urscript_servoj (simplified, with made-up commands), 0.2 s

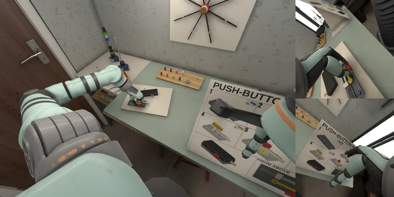R joints 125 36 -78 128 -133 111 -97, 342 31 294, 0 0 -100, 100 0 0, 81, tips 13 -10 103, 18 89 104, 3 90 105. L joints -26 69 19 106 122 -72 -43, 304 465 35, -3 3 -100, -59 81 4, 10, tips 13 -23 105, 13 -53 106, 5 -38 53. Torso joints 225. Camera 119 67 566, 35 56 -75, 77 -63 -11
right: servoj([2.1869, 0.6331, -1.3636, 2.2256, -2.3290, 1.9456, -1.7006])
right: rq_move(0)
right: set_thumb([0.013, -0.010, 0.103])
right: set_index([0.018, 0.089, 0.104])
right: set_middle([0.003, 0.090, 0.105])
left: servoj([-0.4479, 1.2059, 0.3245, 1.8559, 2.1277, -1.2553, -0.7524])
left: rq_move(223)
left: set_thumb([0.013, -0.023, 0.105])
left: set_index([0.013, -0.053, 0.106])
left: set_middle([0.005, -0.038, 0.053])
set_torso([0.225])

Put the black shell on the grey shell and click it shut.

left: servoj([-0.4527, 1.2285, 0.3444, 1.8597, 2.1599, -1.2755, -0.7503])
left: rq_move(214)
left: set_thumb([0.013, -0.020, 0.105])
left: set_index([0.013, -0.058, 0.106])
left: set_middle([0.005, -0.037, 0.056])
